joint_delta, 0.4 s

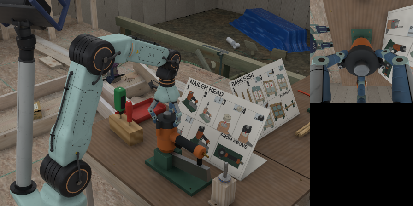R joints -9 4 100 -2 65 36, 421 66 228, 0 0 -100, 90 -44 0, 74, tips 0 -44 146, 39 22 146, -40 23 146. Torso joints 152. Base. Camera -374 -888 971, 54 70 -48, 79 -61 -1

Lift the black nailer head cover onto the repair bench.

R491477460499562507485t500517496i479488494m522486494 B500500500
